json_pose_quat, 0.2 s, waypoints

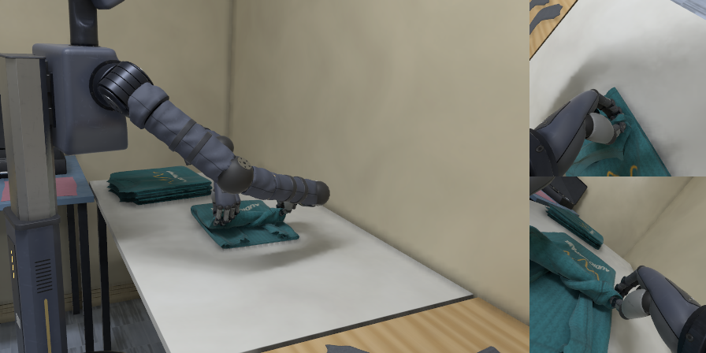R 590 -229 62, 12 47 -88, 22 85 48, 1, tips 18 44 122, 20 60 127, 5 58 126, -13 50 122, -27 53 109. L 373 -172 62, 10 39 -91, 22 89 41, 3, tips 17 -41 123, 23 -60 126, 4 -58 125, -13 -55 123, -27 -54 109. Base. Camera -418 -1366 603, 61 75 -27, 78 -62 5
{"right": {"position": [0.590, -0.229, 0.062], "rotation": [0.032, 0.122, 0.961, 0.247], "gripper": 0.001, "thumb": [0.018, 0.044, 0.122], "index": [0.020, 0.060, 0.127], "middle": [0.005, 0.058, 0.126], "ring": [-0.013, 0.050, 0.122], "little": [-0.027, 0.053, 0.109]}, "left": {"position": [0.373, -0.172, 0.062], "rotation": [0.026, 0.121, 0.971, 0.206], "gripper": 0.003, "thumb": [0.017, -0.041, 0.123], "index": [0.023, -0.060, 0.126], "middle": [0.004, -0.058, 0.125], "ring": [-0.013, -0.055, 0.123], "little": [-0.027, -0.054, 0.109]}, "base": [0.000, 0.000, 0.000]}

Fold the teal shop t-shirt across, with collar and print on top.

{"right": {"position": [0.588, -0.237, 0.054], "rotation": [0.031, 0.122, 0.962, 0.242], "gripper": 0.000, "thumb": [0.019, 0.071, 0.108], "index": [0.019, 0.038, 0.117], "middle": [0.004, 0.049, 0.121]}, "left": {"position": [0.371, -0.180, 0.054], "rotation": [0.024, 0.121, 0.971, 0.203], "gripper": 0.000, "thumb": [0.019, -0.070, 0.107], "index": [0.020, -0.040, 0.117], "middle": [0.004, -0.050, 0.121], "ring": [-0.012, -0.053, 0.122], "little": [-0.028, -0.055, 0.109]}}
